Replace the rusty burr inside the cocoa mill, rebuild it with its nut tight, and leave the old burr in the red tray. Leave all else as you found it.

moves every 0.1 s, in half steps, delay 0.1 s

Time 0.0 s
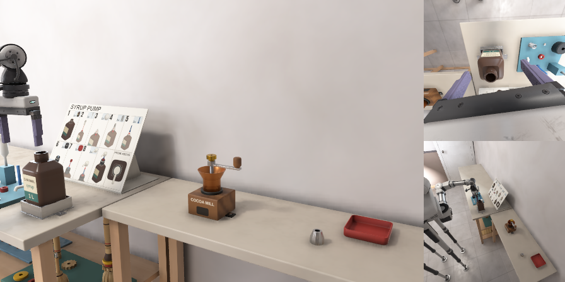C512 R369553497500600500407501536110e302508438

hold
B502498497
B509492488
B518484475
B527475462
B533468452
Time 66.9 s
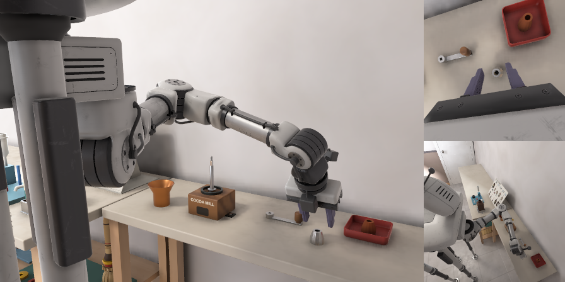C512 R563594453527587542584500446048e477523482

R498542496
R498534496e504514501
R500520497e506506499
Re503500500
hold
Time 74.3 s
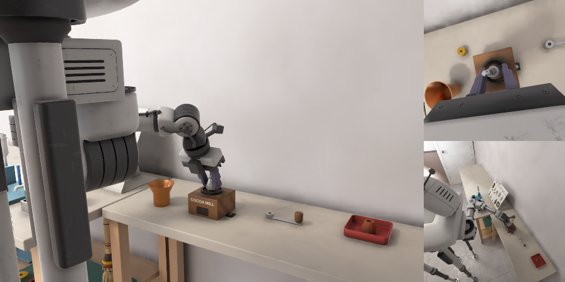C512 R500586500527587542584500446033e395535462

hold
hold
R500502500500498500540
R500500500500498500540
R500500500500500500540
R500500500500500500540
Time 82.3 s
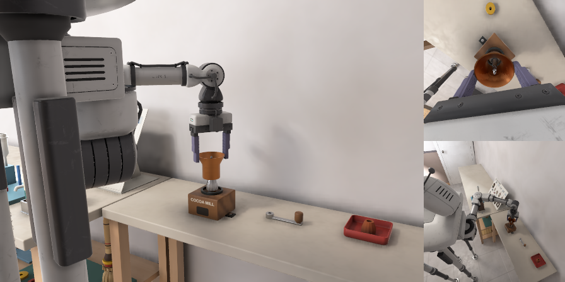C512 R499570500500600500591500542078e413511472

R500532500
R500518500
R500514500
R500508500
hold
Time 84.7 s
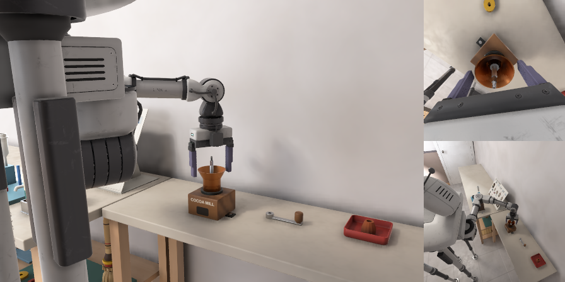C512 R499575500500600499591500542096e413513472

R504432498e508464493
R519436492500496500500
R541454486500490500500
R571476476500482500500
R593492471500476500500e577480524
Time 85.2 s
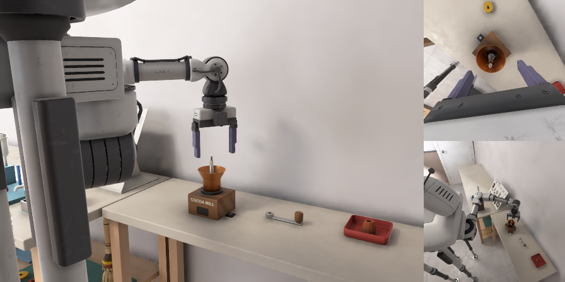C512 R505561498500600500588500547096e420506474

R602506465500470500500e586480523
R601518467501466498500e591490522
R594540469501464498500e583504521
R582560475500464500500e577516519
R564580479500466500500e562528518
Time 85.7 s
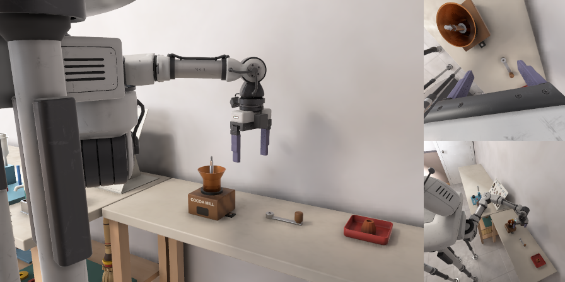C512 R530567490500600500571500570096e443505480

R547592485501470498500e546536515
R526596492501474498500e527542514
R512588497500480497500e517540511
R504566498
R501540498500496500500
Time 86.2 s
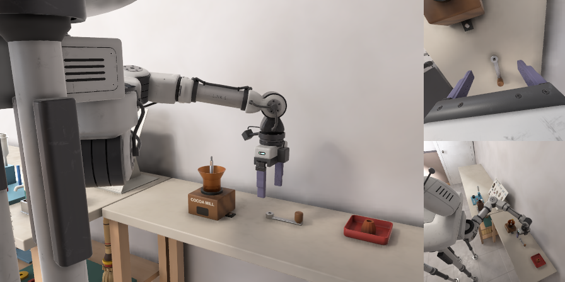C512 R539589487500600500553500585096e450515483

R500516500
hold
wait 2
R500500500
R500504500500500500460
R500514500500500500460
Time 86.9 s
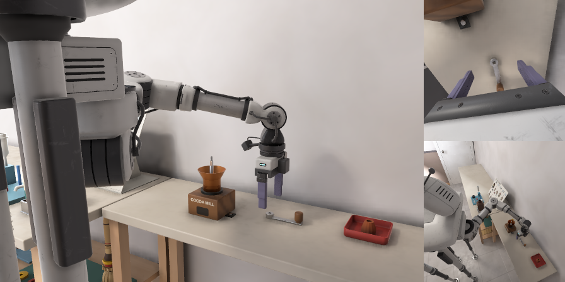C512 R539593487500600500552500585096e451516483

R500524500500500500460
R499536502
R499542502
R497540500500500500464e503514502
R500530500
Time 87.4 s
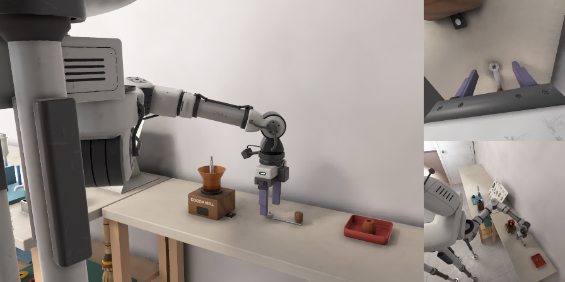C512 R539601487500600500552500585061e452521484

R500514500
hold
R500500500
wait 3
R500500500500500500460
R500500500500500500460
R500500500500500500460
hold
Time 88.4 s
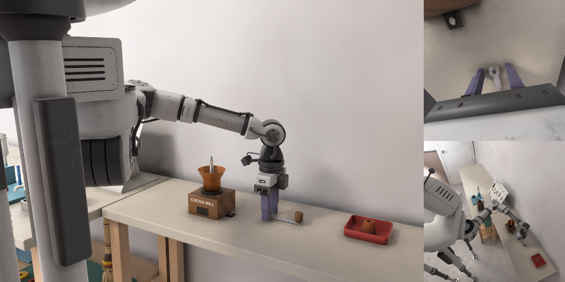C512 R539604487500600500552500585045e452521484

hold
R500500500500500500469
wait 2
R500498500
R500486500
R500468500
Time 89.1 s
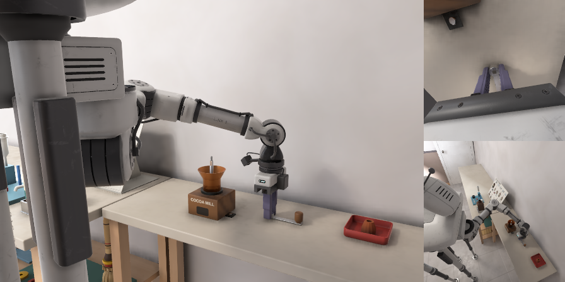C512 R539604487500600500552500585021e452521484

R500442500
R498420499e489456491
R497404500e489448489
R496396502e487448487
R488394503e481450485
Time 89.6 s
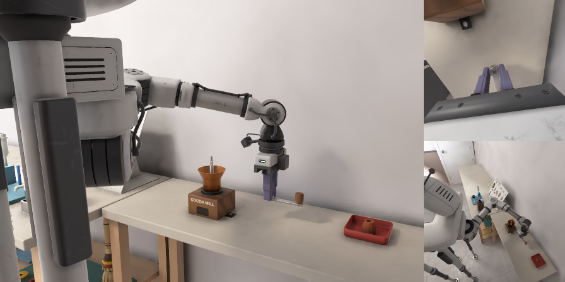C512 R539585487500600500552500585021e449510482

R475398506500502500500e471460485
R457406513e456488491
R440418519
R422440526
R410458529
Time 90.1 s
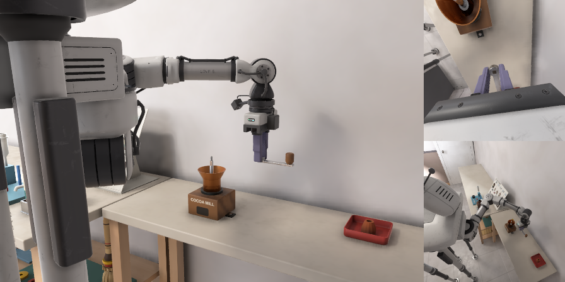C512 R528561491500600500553499585021e436504478

R403478531e415496475
R400494532e415502473
R407508529499502502500e422510473
R423518524e437516477
R453524515e463514486
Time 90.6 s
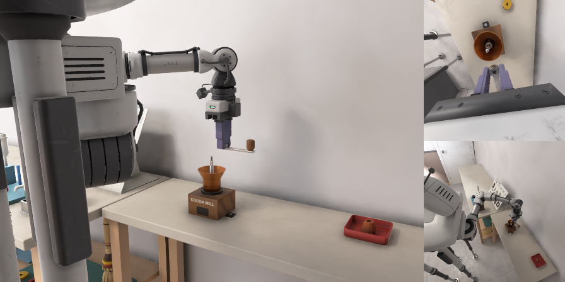C512 R504558498500600500554500584021e416506471

R480524507
R496514502
hold
hold
R500500500
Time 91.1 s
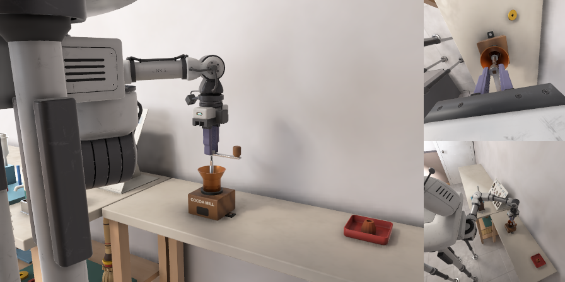C512 R499562499500600500554500584021e414508471

hold
R503502500
R503506500
R501508498
R500510500
R500510500
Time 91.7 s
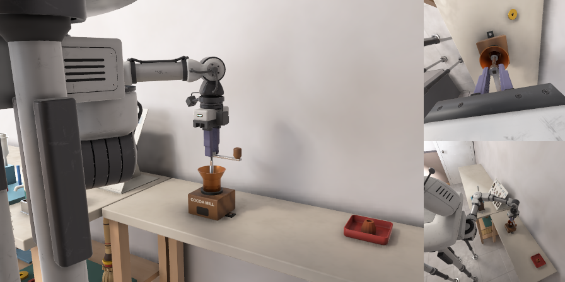C512 R500563499500600500554500584021e414508471

R500510500
R500508500
R500510500
R500510500
R500510500
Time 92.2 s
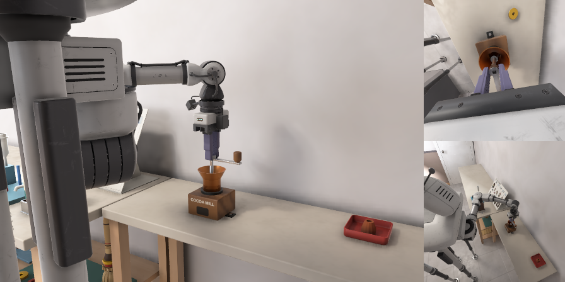C512 R500566499500600500554500584021e414510472

R500510500
R500510500
R500512500
R500510500
R500510500
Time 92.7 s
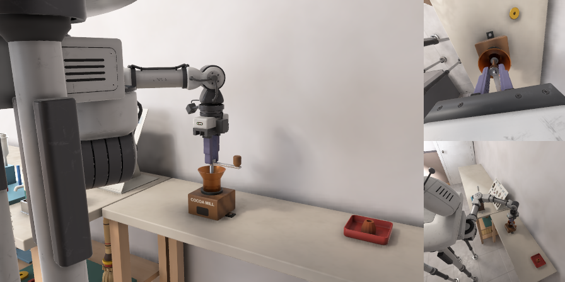C512 R499569499500600500554500584021e414511472

R500510500
R502510501e498498499
hold
R500510500
hold
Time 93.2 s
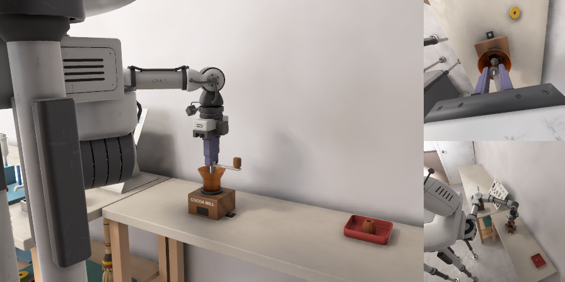C512 R499569499500600500554500584021e414511472

R502500501
hold
hold
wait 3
R500502500501500498527
hold
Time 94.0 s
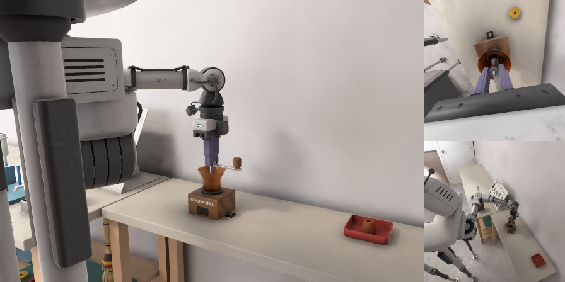C512 R499569499500600500554500584021e414511472

hold
hold
hold
hold
R500498500
R500488500
